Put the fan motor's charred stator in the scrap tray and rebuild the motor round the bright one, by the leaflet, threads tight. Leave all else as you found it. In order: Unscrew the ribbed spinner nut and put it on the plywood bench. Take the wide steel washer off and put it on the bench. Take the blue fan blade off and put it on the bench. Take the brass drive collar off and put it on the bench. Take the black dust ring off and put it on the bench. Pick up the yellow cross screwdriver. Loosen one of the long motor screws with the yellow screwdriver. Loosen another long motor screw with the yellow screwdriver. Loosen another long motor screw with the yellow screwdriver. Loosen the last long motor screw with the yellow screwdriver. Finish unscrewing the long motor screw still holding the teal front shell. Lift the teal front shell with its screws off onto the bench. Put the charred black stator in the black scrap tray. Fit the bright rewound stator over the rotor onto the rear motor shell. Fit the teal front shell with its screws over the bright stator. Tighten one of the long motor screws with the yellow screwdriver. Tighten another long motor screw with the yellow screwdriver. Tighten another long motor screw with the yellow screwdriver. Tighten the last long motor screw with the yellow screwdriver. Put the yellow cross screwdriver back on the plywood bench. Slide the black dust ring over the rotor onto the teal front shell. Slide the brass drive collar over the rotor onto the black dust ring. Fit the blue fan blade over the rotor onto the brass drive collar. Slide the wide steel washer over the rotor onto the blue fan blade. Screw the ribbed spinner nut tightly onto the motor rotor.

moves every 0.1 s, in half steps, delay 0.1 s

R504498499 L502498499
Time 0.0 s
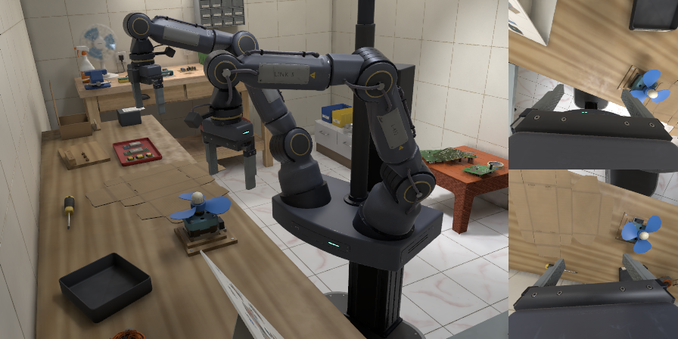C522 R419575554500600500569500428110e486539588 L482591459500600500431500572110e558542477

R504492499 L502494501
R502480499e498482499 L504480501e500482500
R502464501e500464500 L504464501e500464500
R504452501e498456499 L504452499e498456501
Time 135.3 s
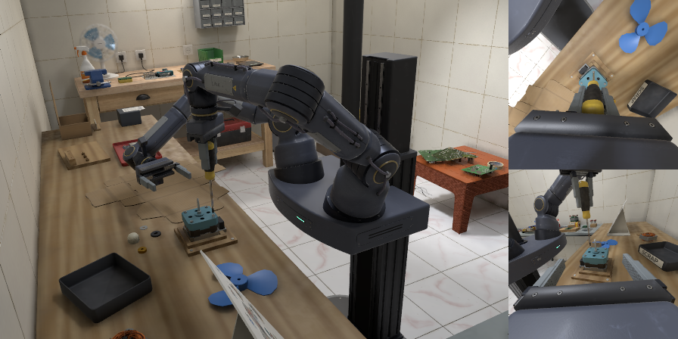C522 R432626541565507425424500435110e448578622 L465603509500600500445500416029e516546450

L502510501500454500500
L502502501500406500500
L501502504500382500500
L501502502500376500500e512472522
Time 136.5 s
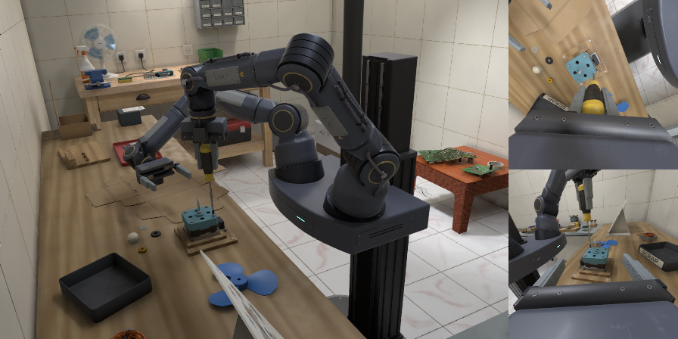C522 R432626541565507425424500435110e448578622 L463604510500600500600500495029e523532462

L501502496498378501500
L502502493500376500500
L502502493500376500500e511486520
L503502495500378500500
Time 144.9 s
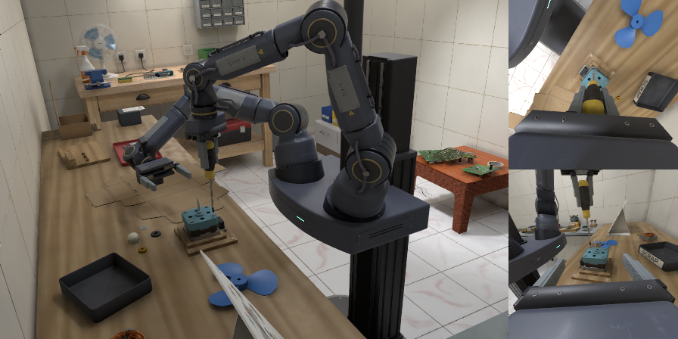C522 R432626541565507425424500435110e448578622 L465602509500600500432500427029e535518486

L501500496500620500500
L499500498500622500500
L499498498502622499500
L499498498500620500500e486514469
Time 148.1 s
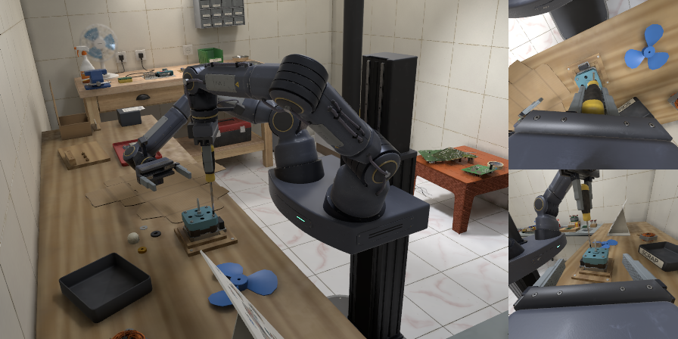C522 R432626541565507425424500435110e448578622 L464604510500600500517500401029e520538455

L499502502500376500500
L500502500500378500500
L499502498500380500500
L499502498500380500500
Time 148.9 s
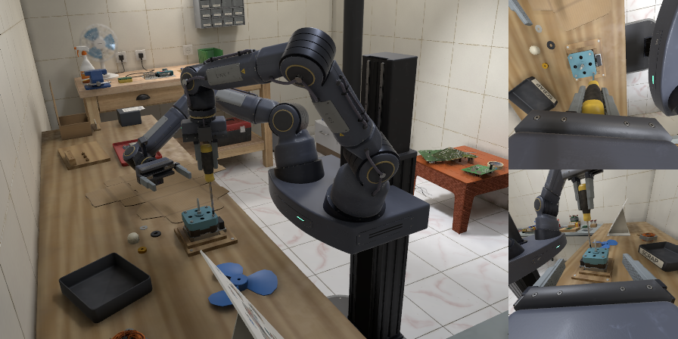C522 R432626541565507425424500435110e448578622 L463604510500600500593500537029e525528466

L500502494500380500500
L503502495500378500500
L503502495498376501500
L505502495498380501500
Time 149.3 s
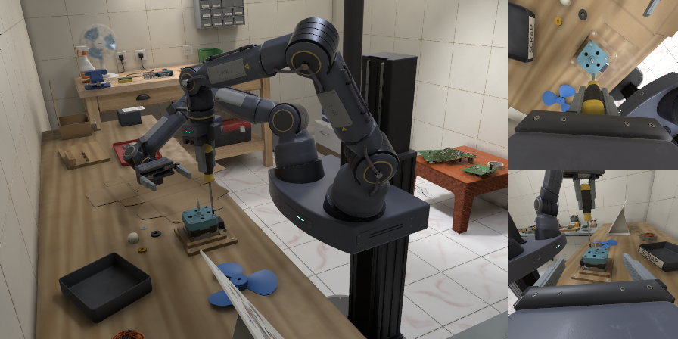C522 R432626541565507425424500435110e448578622 L463604510500600500540500592029e528525470

L505502495500378500500e509490520
L505502495500376500500
L505502497500378500500
L508502498500378500500
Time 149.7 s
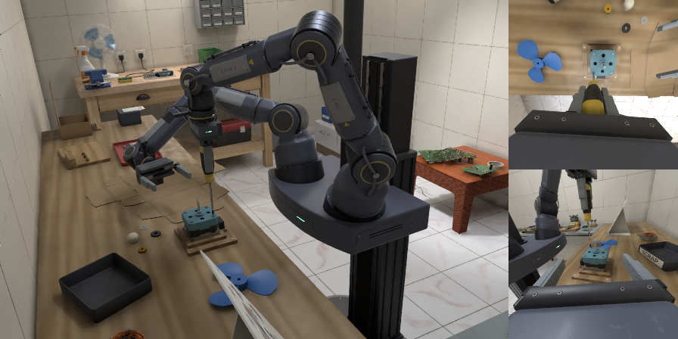C522 R432626541565507425424500435110e448578622 L463604509500600500445500583029e531522476

L508502498500388500500
L506502498500426500500
L504502499500472500500
hold
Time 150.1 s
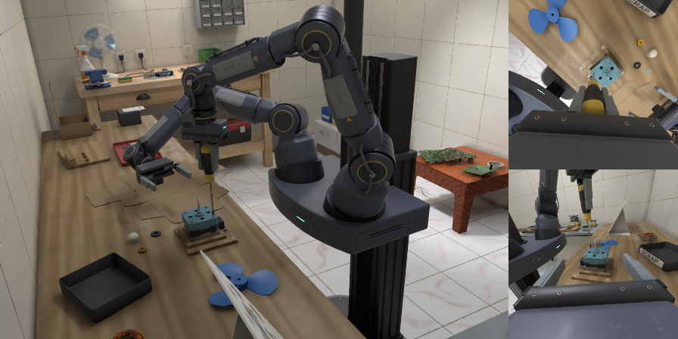C522 R432626541565507425424500435110e448578622 L464604509500600500406500534029e532520479

hold
L503490497
L503480497500506500500
L502482499500546500500
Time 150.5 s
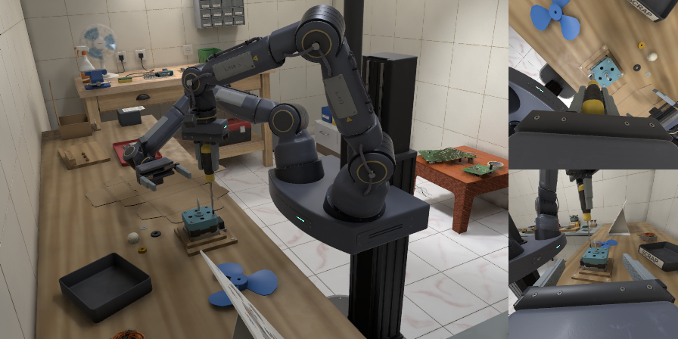C522 R432626541565507425424500435110e448578622 L464603508500600500406500534029e533520479

L500492500500588500500
L498498501500606500500
L500500500500610500500
L500500500500614500500e485514473
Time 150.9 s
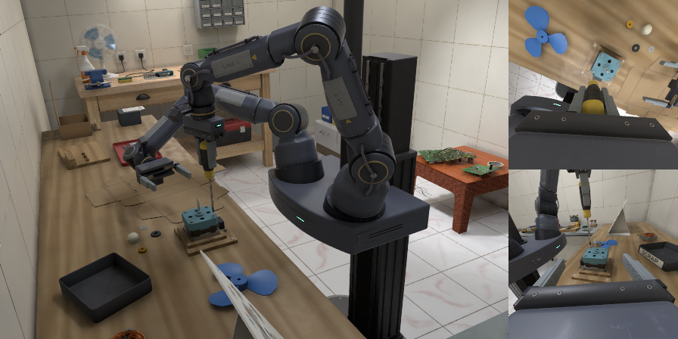C522 R432626541565507425424500435110e448578622 L463602509500600500444500583029e531522475

L501498502500612500500
L501498502500610500500
L502500501500612500500
L502500501501614502500
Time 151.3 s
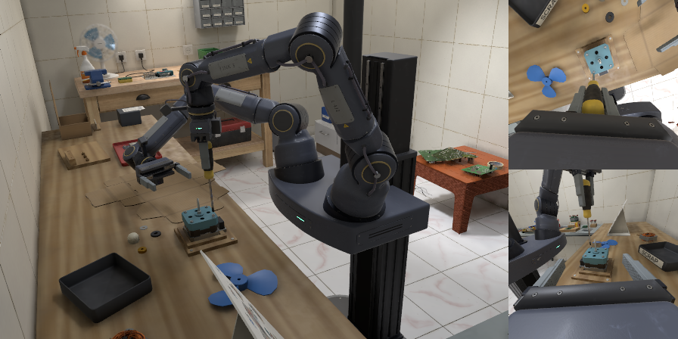C522 R432626541565507425424500435110e448578622 L463602509500600500513500599029e529524472

L503500503500612500500
L505500503500614500500e483520473
L505500503500614500500
L504500501500612500500
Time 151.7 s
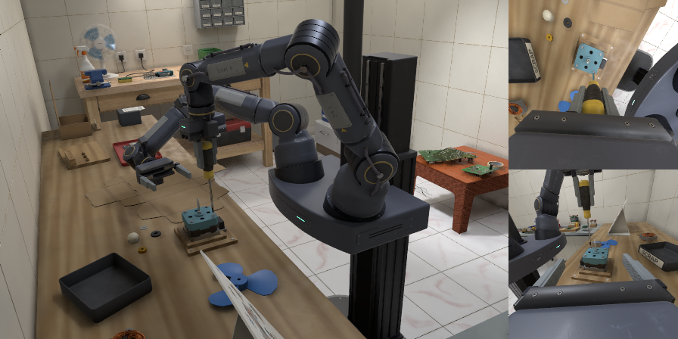C522 R432626541565507425424500435110e448578622 L463602510500600500588500547029e526528465

L504498501500612500500
L504498501500614500500
L506500500500612500500
L506500498500610500500
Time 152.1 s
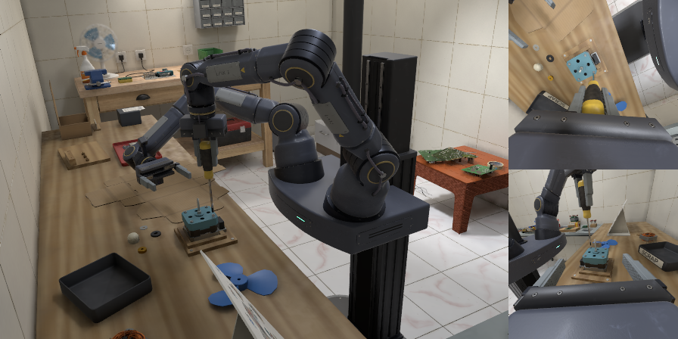C522 R432626541565507425424500435110e448578622 L463602510500600500594500466029e523532461

L506498498502610499500e485528473
L506500498502610499500
L505500497501614502500
L505500497501614502500
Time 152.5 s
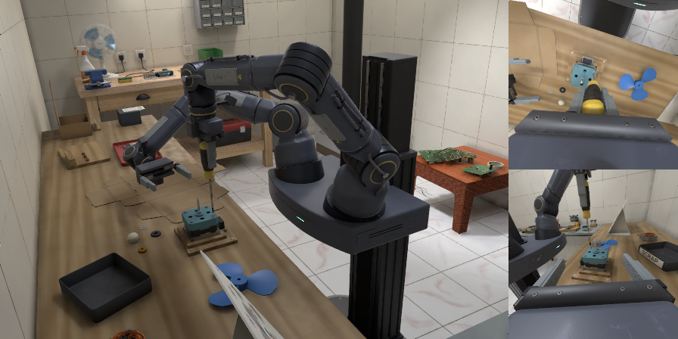C522 R432626541565507425424500435110e448578622 L464602510500600500539500408029e520537456

L506498498500614500500
L505500497500610500500e480534478
L503502497500602500500
L503508497500566500500
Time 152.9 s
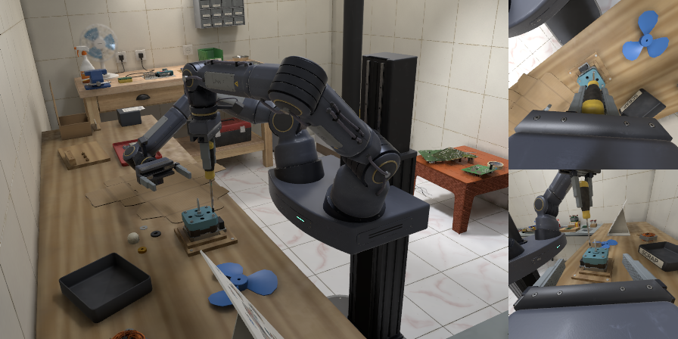C522 R432626541565507425424500435110e448578622 L465602510500600500458500409029e517544451

L504512499500518500500
L502510501500454500500
L502502501500404500500
L501502502500380500500e513474519
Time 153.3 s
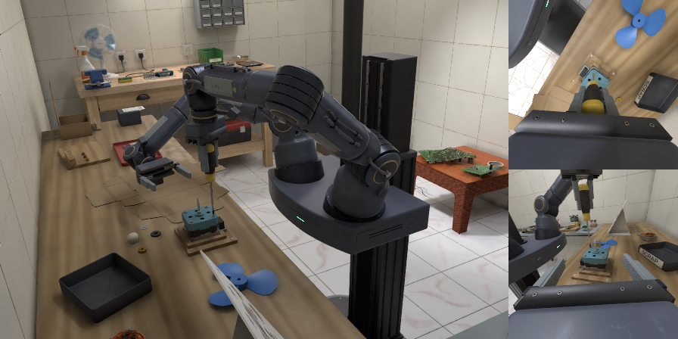C522 R432626541565507425424500435110e448578622 L464604510500600500460500408030e518542452

L502502501500372500500
L501502502502370499500
L501502502502370499500
L500502500502370499500
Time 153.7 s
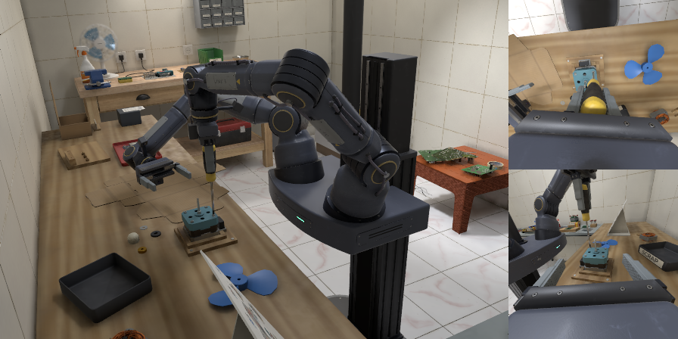C522 R432626541565507425424500435110e448578622 L464604510499600499535500406034e520537456

L500500500502370499500e512478522
L500500500502370499500
L498500499502370501500
L499500498501374502500
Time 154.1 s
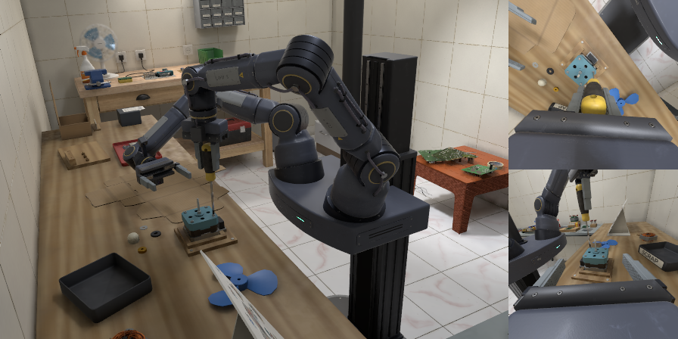C522 R432626541565507425424500435110e448578622 L464604510500600499598499481033e524531463

L499500498502372501500
L498500499502372501500
L499500496501372502500
L501500496500374500500e509486520
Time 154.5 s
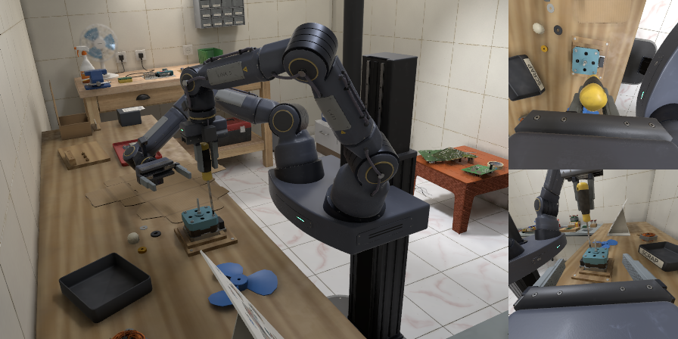C522 R432626541565507425424500435110e448578622 L463604510500600500575500567023e527526468

L503498495500378500500
L503498495500376500500
L505498497500406500500
L503498497500456500500
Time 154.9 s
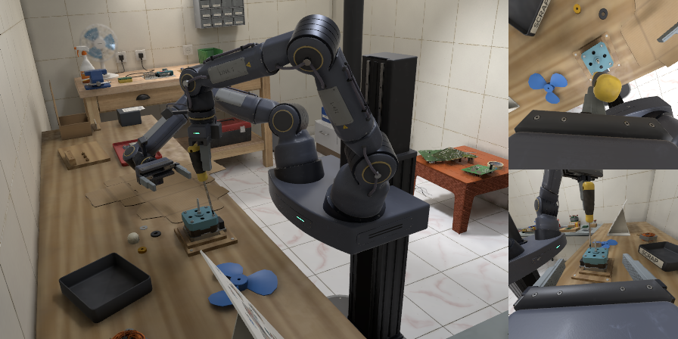C522 R432626541565507425424500435110e448578622 L463604509500600500505500600000e529524472

hold
hold
R513490486499500498460 L504498499500500500500
R524480473498500494460
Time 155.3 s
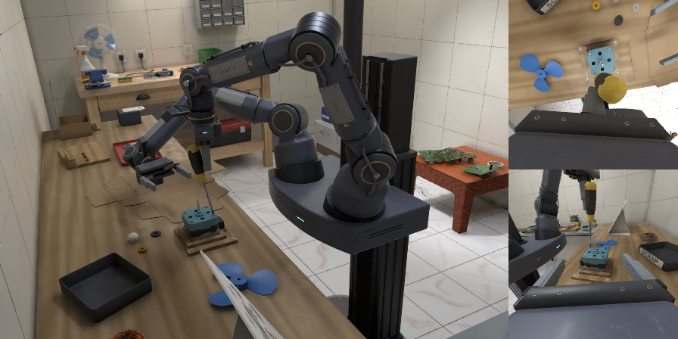C522 R432626541565507424424501435110e448578622 L463604509500600500485500599000e529523473

R536472462497500490460
R542468454495500489500 L502500499
R545462449495502487500
R546460447496502485461
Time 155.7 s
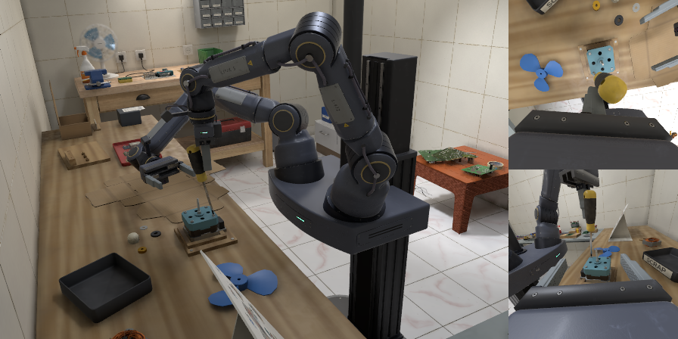C522 R440620532565500424424504435088e448575621 L463604509501600500485500599000e529524473

R547462449496500486500
R543466452497500488500
R537472459497500490500
R527478470496500493500
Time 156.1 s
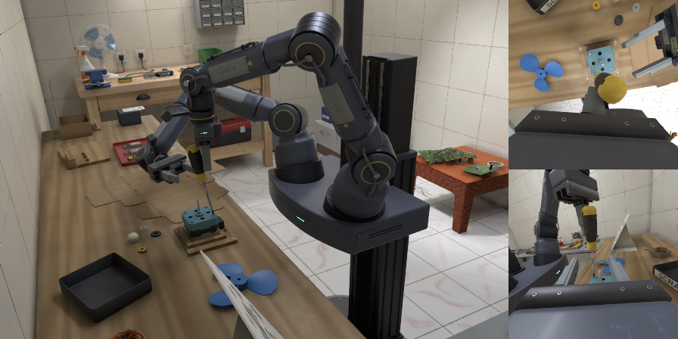C522 R449613522565491424425510435056e448572619 L463604509501600500485500599000e529524473

R516486483
R507494494499502498500
R502498499
hold
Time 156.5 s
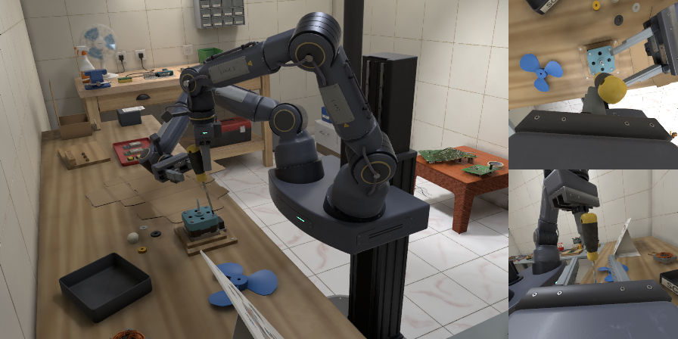C522 R451610519564488424425512435056e448572618 L463604509500600500485500599000e529524473

hold
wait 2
R508498492e498506501
R516496483e497506497
R523494477
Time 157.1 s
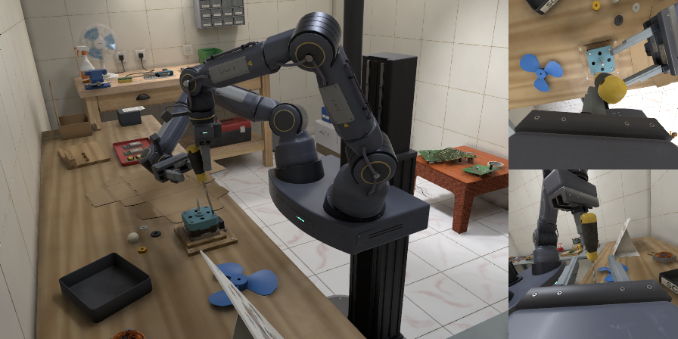C522 R452610518564488424425512435056e447573618 L463604509500600500485500599000e529524473

R526494475
R530494472
R528494472
R525494475
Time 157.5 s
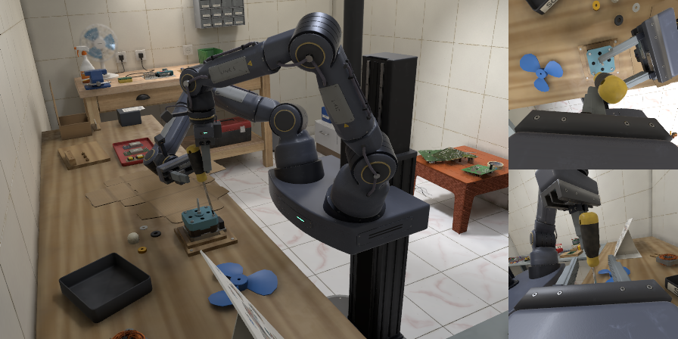C522 R457609512564488424425512435056e447572616 L463604509500600500485500599000e529524473

R518496481
R512498489
hold
hold
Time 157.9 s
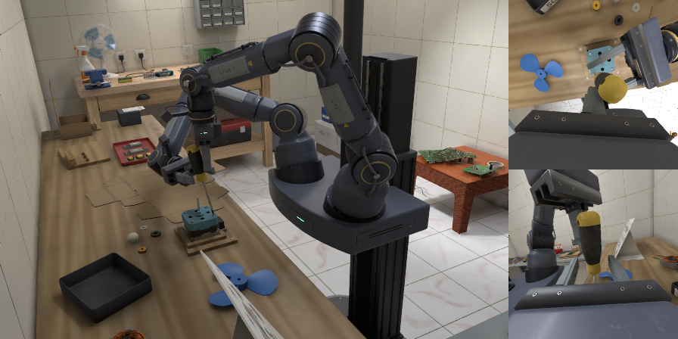C522 R460609509564488424425512435056e446572615 L463604509500600500485500599000e529524473

R502498501500500500460
R502498501500500500460
R502498499500500500460
hold
R504498499500500500460
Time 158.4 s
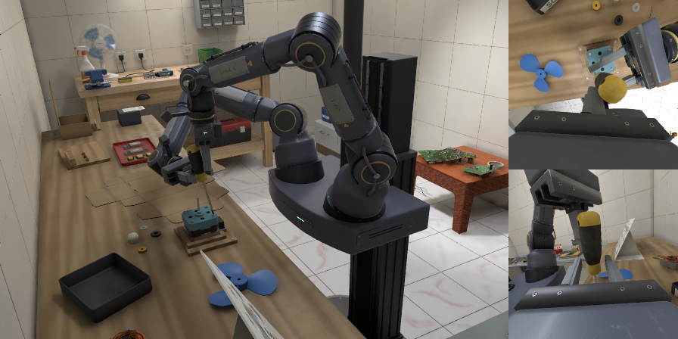C522 R460609509564488424425512435029e446572615 L463604509500600500485500599000e529524473

R504500499500500500471
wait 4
L506496498500500500540
L508494500500500500540
L508494500500500500540
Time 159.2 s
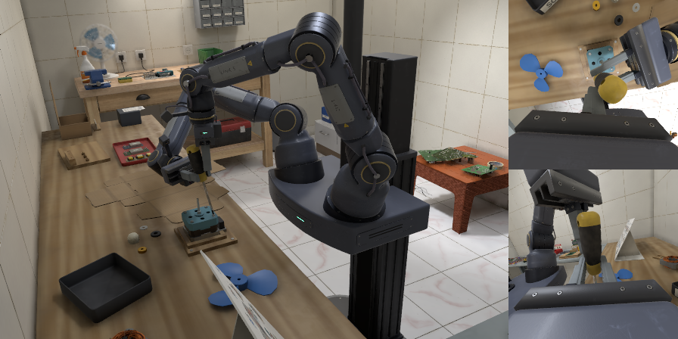C522 R460609509564488424425512435026e446572615 L463604509501600500485500599000e530523473

L506494500500500500540
L504496499500500500540
L502498499501500502533
hold
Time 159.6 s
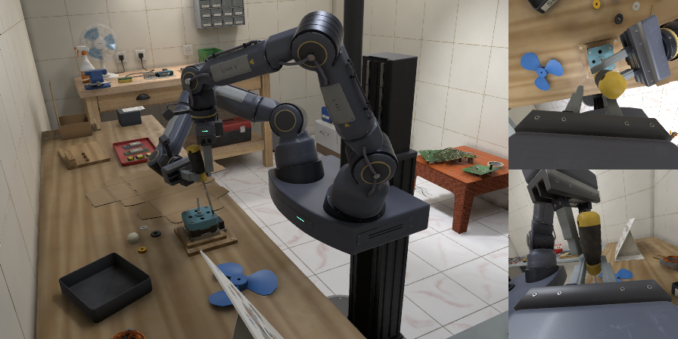C522 R460609509564488424425512435026e446572615 L464603509501600500485500599051e530523473

L502500499500502500500
L502498499500510500500
L502498499500522500500
L502498499500538500500
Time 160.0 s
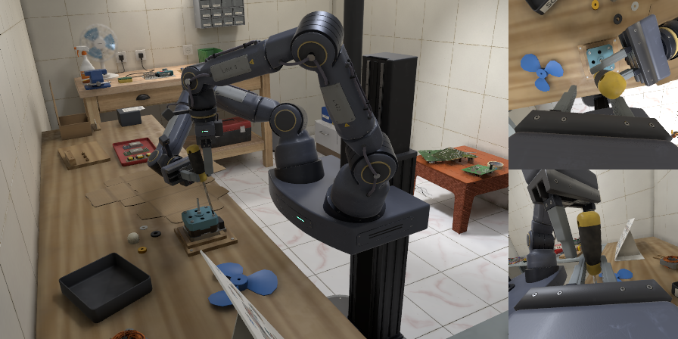C522 R460609509564488424425512435026e446572615 L464603509500600500490500599062e530523473

R504500499501500502500 L502498501500554500500
R506498498501500504500 L502498501500560500500
R510498497502500508500 L502498501500556500500
R513498495503500512500 L502498501500544500500
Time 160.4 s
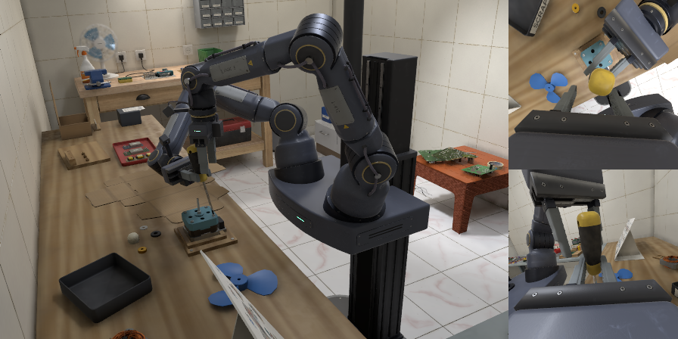C522 R461609509564490424425511435026e447571615 L464603509501600500529500596062e529525471

R517498494504500514500 L502498499500530500500
R519498493505500517500 L502498499501516502500
R519500493506500517500 L502500499
R517500494504500515500 L502504499
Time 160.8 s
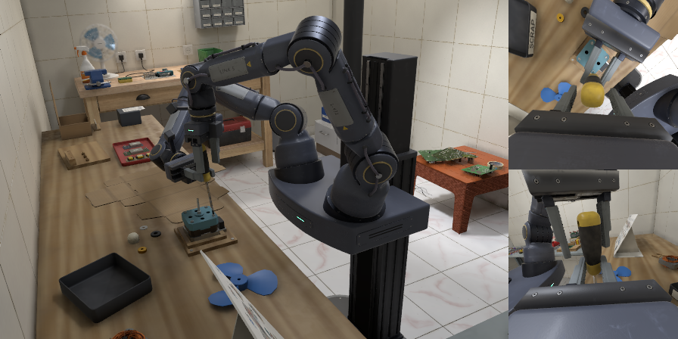C522 R464609508565500424424505435026e449565614 L464603510500600500547500588062e529525470

R514500496503500512500 L502506499
R508500498502500506500
hold
L504500499
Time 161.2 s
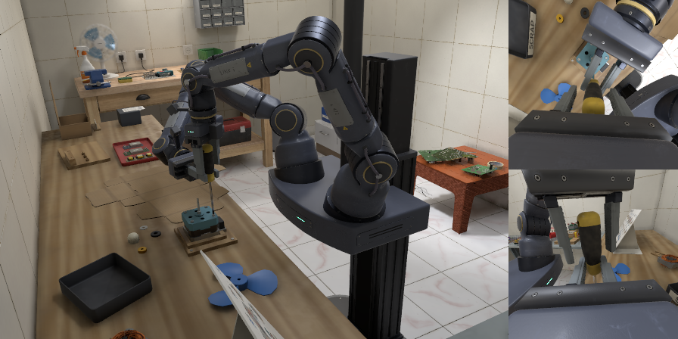C522 R466609507565506424424502435026e450562614 L464604509500600500547500588062e528525470

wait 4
L500498500
L500498500500500500460
L502500501500500500460
L502500501500500500460
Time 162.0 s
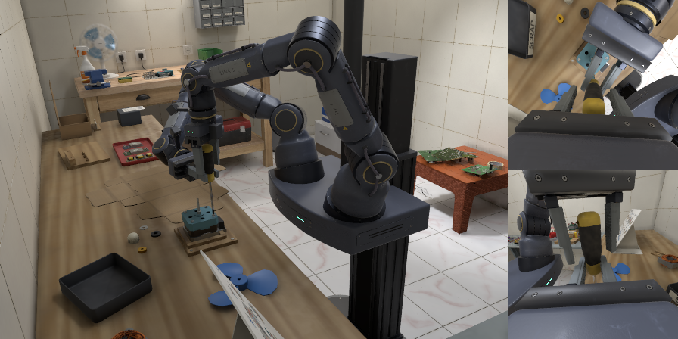C522 R466609507565505424424502435026e450562614 L464604509500600500547500589062e528525470

L502498499500500500460
L502498499500500500460
L502498499500500500469
hold
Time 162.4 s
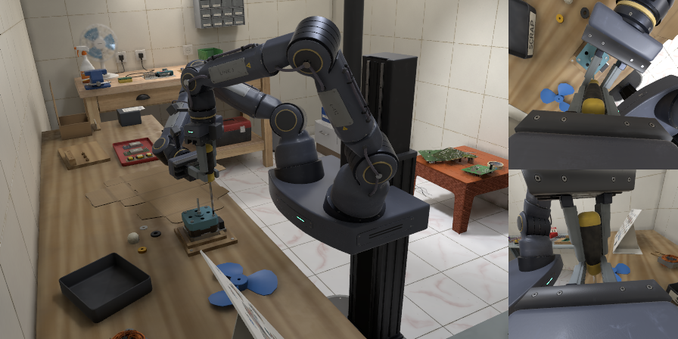C522 R466609507565505424424502435026e450562614 L463604510500600500547500589029e528525470

hold
hold
hold
R504498499501500502525
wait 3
R502500499 L504500499
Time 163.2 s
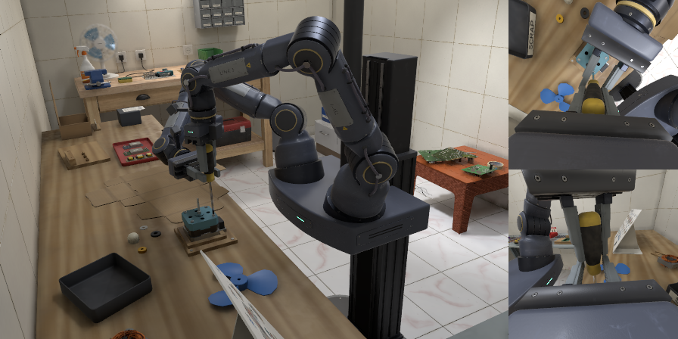C522 R466609507565506424424501435048e450562614 L463604510500600500547500589029e528525470

hold
hold
hold
R494498508
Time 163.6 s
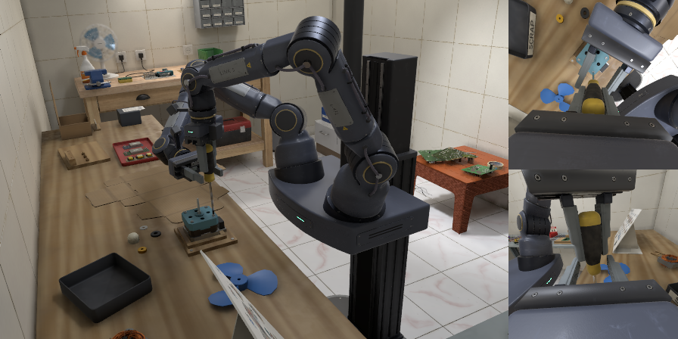C522 R466609507565506424424501435051e450562614 L464604510500600500547500589029e528525470

R485496521
R472496536
R461496549 L502498499
R451500558e509506527 L502488499
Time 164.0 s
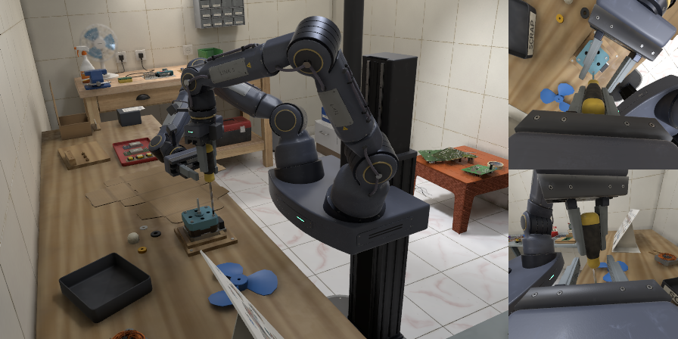C522 R460608514564506424424501436051e452561617 L464604510500600500547500589029e528525470

R449508559500500500540 L500478500500506500500
R447524557500498500540 L489480499500534500500
R444538556500498500540 L478486493500566500500
R440548555501500502540 L467494492500590500500
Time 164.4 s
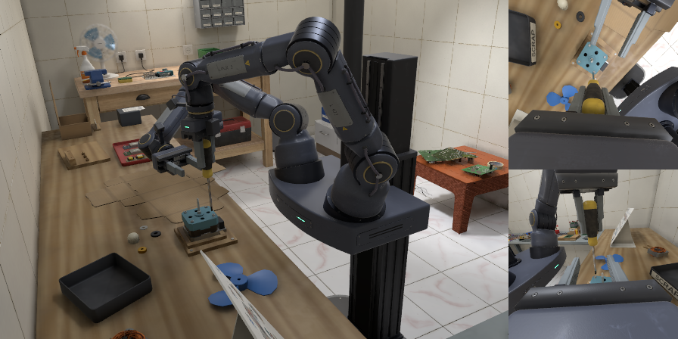C522 R447613527565506424424501435051e451565621 L461601509501600500567500574029e526527469

R440550555501500502540 L465498491501602502500
R446548553501498502540 L464498495501608502500
R454540545500498500534 L467498498501606502500e459536484
R465530534 L469498506500608500500
